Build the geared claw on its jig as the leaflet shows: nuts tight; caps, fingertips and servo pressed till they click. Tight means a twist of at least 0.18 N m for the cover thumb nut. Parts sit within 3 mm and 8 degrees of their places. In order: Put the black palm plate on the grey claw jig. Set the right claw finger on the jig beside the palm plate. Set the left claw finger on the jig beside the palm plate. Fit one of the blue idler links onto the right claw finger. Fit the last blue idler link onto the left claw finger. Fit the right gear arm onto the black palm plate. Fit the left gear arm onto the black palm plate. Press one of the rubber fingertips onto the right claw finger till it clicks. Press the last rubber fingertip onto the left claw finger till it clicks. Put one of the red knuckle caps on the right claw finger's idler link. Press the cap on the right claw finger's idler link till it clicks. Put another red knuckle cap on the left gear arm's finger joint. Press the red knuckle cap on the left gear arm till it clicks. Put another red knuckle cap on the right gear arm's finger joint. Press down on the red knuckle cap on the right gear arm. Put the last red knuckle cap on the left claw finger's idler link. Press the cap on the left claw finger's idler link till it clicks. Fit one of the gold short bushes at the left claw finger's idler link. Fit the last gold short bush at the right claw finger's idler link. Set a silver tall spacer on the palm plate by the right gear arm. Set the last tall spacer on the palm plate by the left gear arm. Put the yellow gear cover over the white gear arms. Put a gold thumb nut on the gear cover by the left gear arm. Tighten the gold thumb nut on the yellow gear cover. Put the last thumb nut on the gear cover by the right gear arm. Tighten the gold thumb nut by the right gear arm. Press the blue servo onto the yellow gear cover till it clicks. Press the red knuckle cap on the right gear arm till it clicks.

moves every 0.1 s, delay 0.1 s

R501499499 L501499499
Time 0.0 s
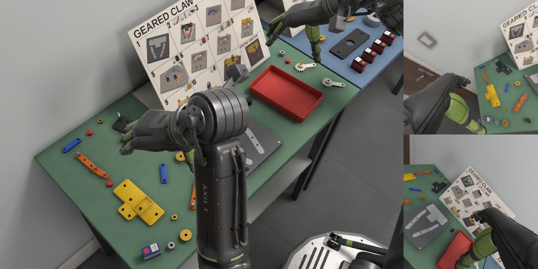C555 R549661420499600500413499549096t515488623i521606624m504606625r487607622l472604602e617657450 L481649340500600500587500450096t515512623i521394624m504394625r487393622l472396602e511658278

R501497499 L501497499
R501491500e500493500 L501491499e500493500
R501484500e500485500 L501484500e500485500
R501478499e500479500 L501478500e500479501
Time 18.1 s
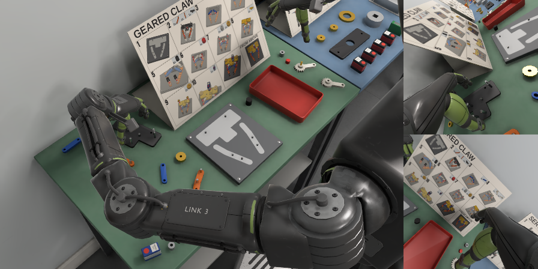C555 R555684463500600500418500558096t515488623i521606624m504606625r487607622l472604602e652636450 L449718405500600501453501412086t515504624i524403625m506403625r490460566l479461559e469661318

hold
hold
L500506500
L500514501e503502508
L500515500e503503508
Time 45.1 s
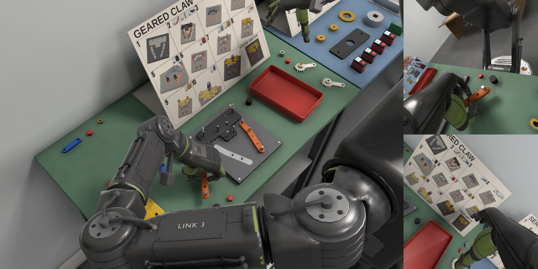C555 R555684463500600500418500558096t515488623i521606624m504606625r487607622l472604602e652636450 L500723369500600498402500479005t518468607i519442608m507456563r490458556l478459551e464652298

L521498520500468500500e499497499
L520499519500468500500e499496503
L520499519501469501500e499496506
L521499519501470500500e501504508
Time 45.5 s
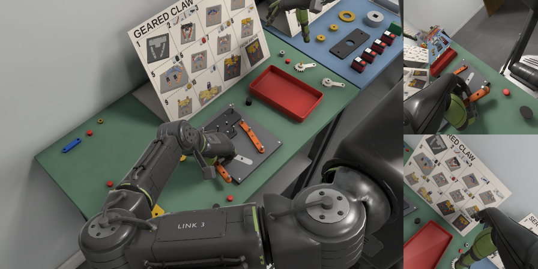C555 R555684463500600500418500558096t515488623i521606624m504606625r487607622l472604602e652636450 L508723377501600498420500441005t518468607i519442608m506455563r490457556l478458551e464651299

L520498518500472499500e504516506
L516498514500476500500
L511498510501482500500
L506499505501491500500
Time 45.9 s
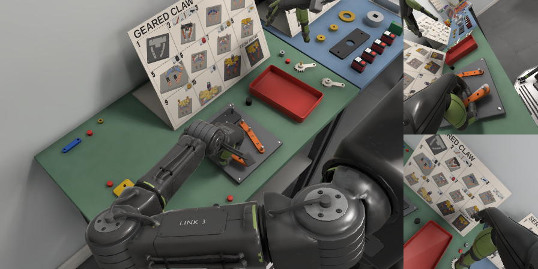C555 R555683463500600500418500558096t515488623i521606624m504606625r487607622l472604602e652636450 L516722385502600498450500413005t518468607i519442608m506455563r490457556l478458551e465656302

hold
hold
hold
L499501499501500499500
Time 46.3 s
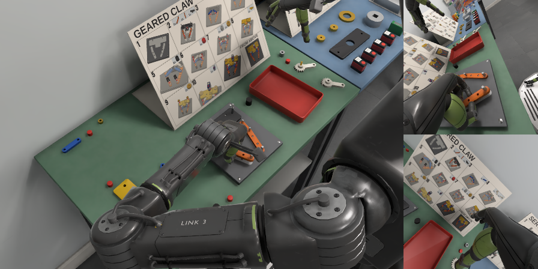C555 R555684463500600500418500558096t515488623i521606624m504606625r487607622l472604602e652636450 L517722387502600499458500409005t518468607i519442608m506455563r490457556l478458551e466658303

L499503500501501498500
L499504500
L499503500
L500502499
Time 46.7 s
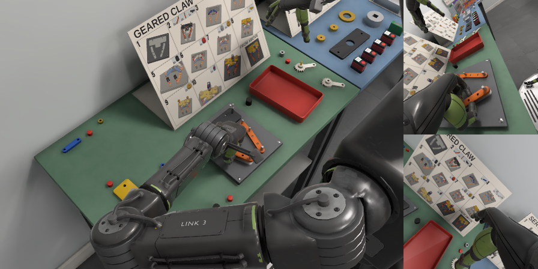C555 R555684463500600500418500558096t515488623i521606624m504606625r487607622l472604602e652636450 L517724387504600500457502410005t518468607i519442608m506455563r490457556l478458551e466659303

L501502499
L501502499
L500502499
L500503499
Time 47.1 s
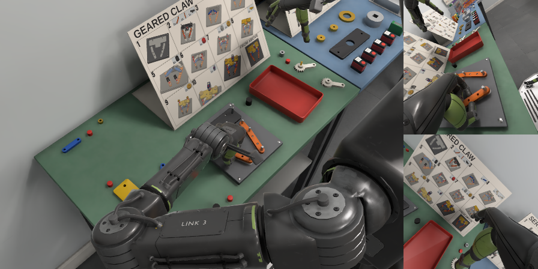C555 R555684463500600500418500558096t515488623i521606624m504606625r487607622l472604602e652636450 L517725388504600500457502410005t518468606i519442608m506455563r490457556l478458551e466660303

L500503498
L500502498t499499499i501506496
hold
hold
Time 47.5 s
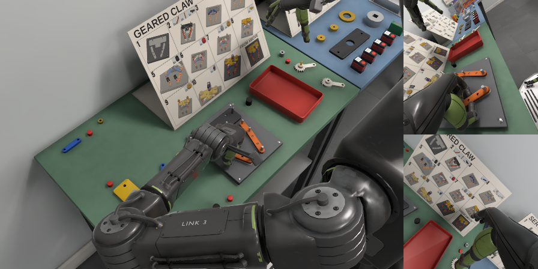C555 R555684463500600500418500558096t515488623i521606624m504606625r487607622l472604602e652636450 L517726388504600500457502410005t518468606i519441608m506455563r490457556l478458551e467660303

hold
Li501503498
Lt501500500i500501500
Lt500502500i500498500
Lt500505501i499496500
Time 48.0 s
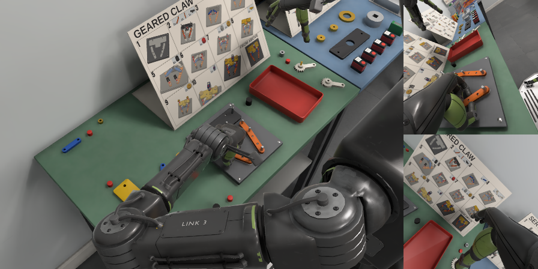C555 R555684463500600500418500558096t515488623i521606624m504606625r487607622l472604602e652636450 L517726388504600500457502410006t518469607i519440608m506455563r490457556l478458551e467660303

Lt499505500i499496500
Lt500501500i500497500
Li500497500m500501505r500501502l500501501
Lm500501506r500502506l501502505
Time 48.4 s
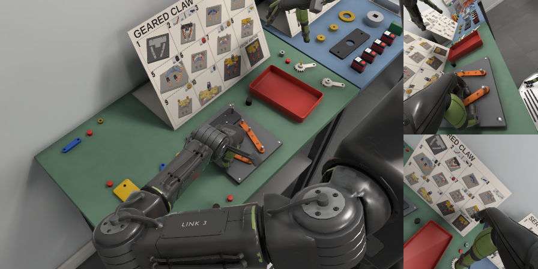C555 R555684463500600500418500558096t515488623i521606624m504606625r487607622l472604602e652636450 L517726387504600500457502410012t517473607i518436608m506455563r490457556l478458551e467660303

L500495499m500500506r500502504l500501504
L500488499m500500506r500503504l501501506
L500482499m500501505r500502504
L500479499m500501504l501501504
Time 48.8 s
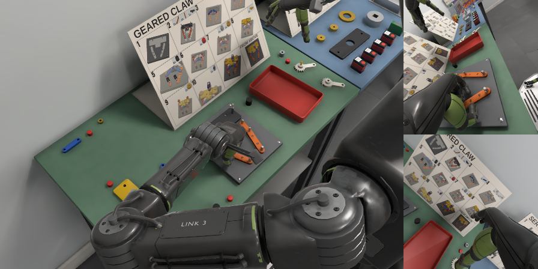C555 R555684463500600500418500558096t515488623i521606624m504606625r487607622l472604602e652636450 L517722387504600500457502410011t517472607i518435608m506456572r490461562l479461557e466658302

L500483499l500500502
Lr500499502
L500498499i499500500
hold
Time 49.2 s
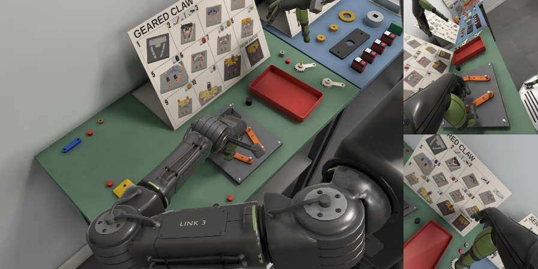C555 R555684463500600500418500558096t515488623i521606624m504606625r487607622l472604602e652636450 L517718387504600500457502410011t517472607i518435608m506457574r490460565l478461559e465656302

hold
Lt500501501i500499502m500500501
Lt501507509i499491511m499499512
Lt501520517i501477517m498487534
Lt500530516i504466513m499458547
Lt498530507i504474504m501446537
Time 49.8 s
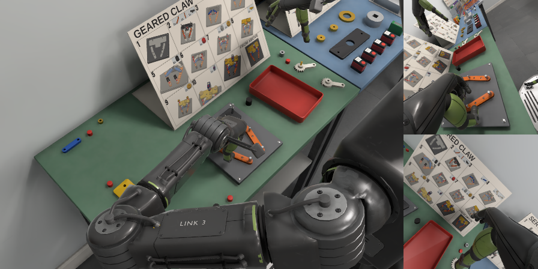C555 R555684463500600500418500558096t515488623i521606624m504606625r487607622l472604602e652636450 L517718387504600500457502410036t518485621i517416624m505451600r490460566l478461560e465656302

Lt497519500i506488499m502452515
Lt498510498i504495499m501473502
Lm500489499
hold
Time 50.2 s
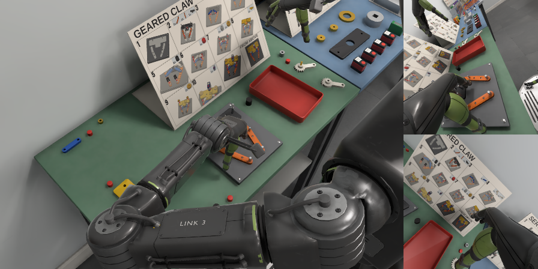C555 R555684463500600500418500558096t515488623i521606624m504606625r487607622l472604602e652636450 L517718387504600500457502410096t516510624i523400626m506397626r490460566l478461560e465656302

hold
R509507496500495500500 L497488499t500489501i500511500m500512500
R520516494500489500500 L493478497500499500500
R530523492500485501500 L481477493500494500500t499486501i500511500m500511500
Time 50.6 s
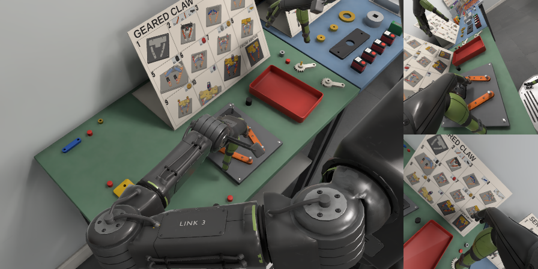C555 R557686462500600500415500553096t515488623i521606624m504606625r487607622l472604602e656636447 L516715387504600500457502410088t516505624i524403626m506401626r490460566l478461560e464654301

R535527490500482502500 L469481490500488501500i500500499m500506500
R537530490500481502500 L461489488500485501500t500489501i500505501m500506500r500500499l500500499
R537530491500480501500 L457496487500485501500t500497500i500505500r500500501l501500500
R537531491500480501500 L455500486500485501500t500498500i500503501r500500501e502491471
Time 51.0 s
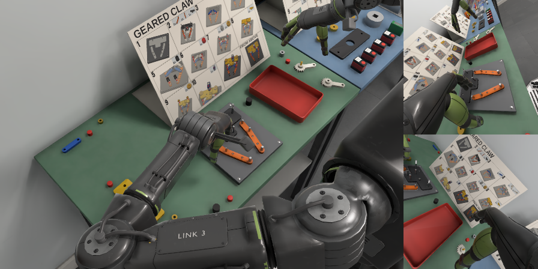C555 R571697459498600500405498532096t515488623i521606624m504606625r487607622l472604602e668636440 L504708384503600501471502404070t515494625i524408625m506409626r490460565l478461559e464650292

R537531491500480501500 L455500487501485501500t501482498i499509500m500510499r500500499l500500499e503491473
R535532492501480501500 L456500487500484501500t500501500i500501500m500502500r500499500l500500501e504494477
R531533492501481501500 L458503487500484501500t501488499i500508499m500508499r500500499l500500499e504495480
R521530494500486501500 L463514488500485501500t499510499i501497499m500496500r500500501l500500501
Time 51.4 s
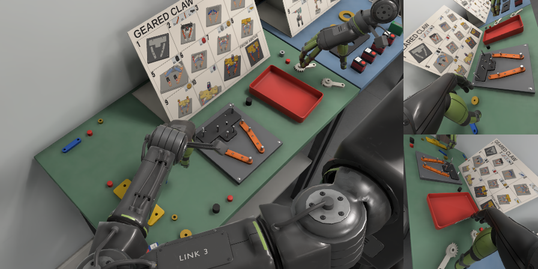C555 R588714455497600500400497498096t515488623i521606624m504606625r487607622l472604602e676634432 L482708377501600502498502400055t515486625i523416626m506416625r490460565l479461559e466646278

R510524497500491500500 L471523490500487501500t500507499m500497500
R504513499500495500500 L483525494500491501500i500495500
L493521498500496501500t500504500
R500499499 L499512499
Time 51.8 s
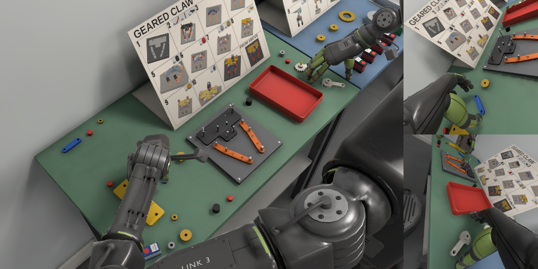C555 R593722455496600500401496487096t515488623i521606624m504606625r487607622l472604602e675635433 L472717374500600502514502401062t515492624i524414625m506414625r490460566l478461560e467648276

hold
hold
hold
Rm500499500
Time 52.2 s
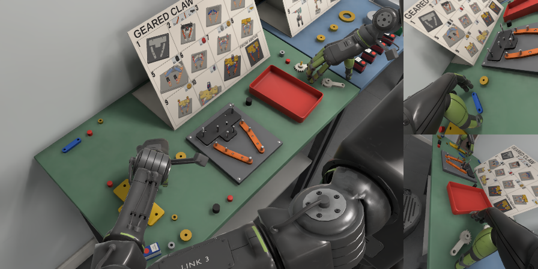C555 R593722454496600500401496487096t515488623i521606624m504606625r487607622l472604602e675635433 L472720374500600502514502401065t515493624i524413625m506414625r490460566l478461560e467650276

Ri498500500m500485500r500492501l500498501
Ri496500500m500453485r500462496l502480507
Ri495500500m501445465r502437471l505449498
Rm502459453r502447450l507439471
Ri498500500m502483465r502475452l505460452
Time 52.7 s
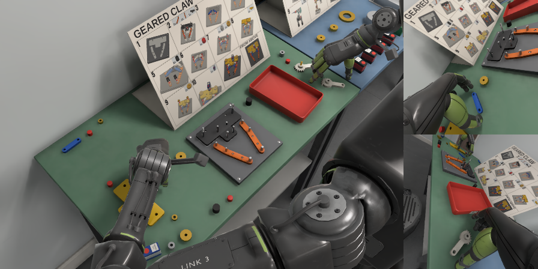C555 R593722454496600500401496487076t515488623i517605624m505553600r488552605l475565607e675635433 L471720374500600502514502401065t515493624i524413625m506414625r490460566l478461560e467650276

Rr501496474l502486463
Rl500501485
Rr500500498l501500498
Rt500511501i500489501r500500498l500501497 L499501500
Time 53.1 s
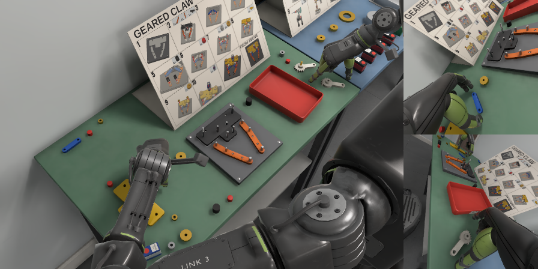C555 R593722454496600500401496487072t515488623i515605624m506543575r490540568l478538563e675635433 L471720374500600502514502401065t515493624i524413625m506414625r490460566l478461560e467650276

L499505501
Rt500513500i500487499 L499509501
Rt500510496i500487489 L499510500
Rt500512490i500485483 L500509500
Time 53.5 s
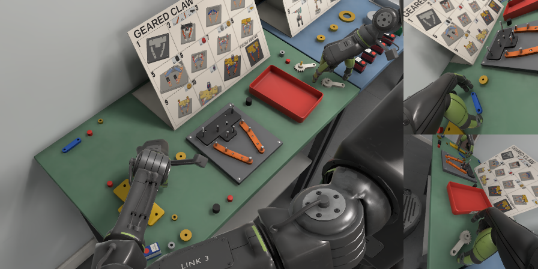C555 R593722454496600500401496487053t515500624i515593625m506543575r490540566l478539560e675635433 L471722374500600502514502401065t515493624i524413625m506414625r490460566l478461560e467651277

Rt501512483i501489485l501500500 L501507499
Rt501510486i501490493 L500505499
Rt501511492i502490499
Rt501510498i501495500
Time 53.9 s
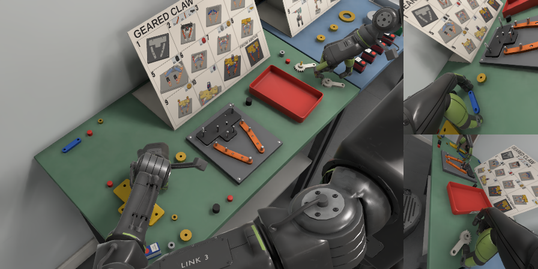C555 R593722454496600500401496487027t517516608i516573608m506543575r490540566l479539560e675635433 L471725374500600502514502401065t515494624i524413625m506414625r490460566l478461560e467652278

Rt501510500i501495500
Rt499500499i500497499m500500499
Rt500505497i502490496m500500497r500501498l500500498 Lm501499500
Rt500500499i500499500m500500499r500501500l500499500 Lt500499501
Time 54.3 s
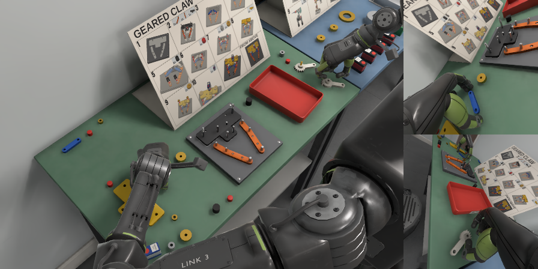C555 R593722454496600500401496487015t517525606i518567607m506543574r490540566l479539560e675635433 L471725374500600502514502401065t515494624i524413625m506414625r490460566l478461560e467652278

R499500500t500502500m500500501r500500501 Lm501498501
Rt500502500i499499500m500500501r500500501l501500500 Lt500498501
Rt501510497i502489495m500500497r500500497l501501498 Lm499500500
Rt501500501i500501501m500500501r500500501l500501500 Lt500496500i500502500m499502500l500500499
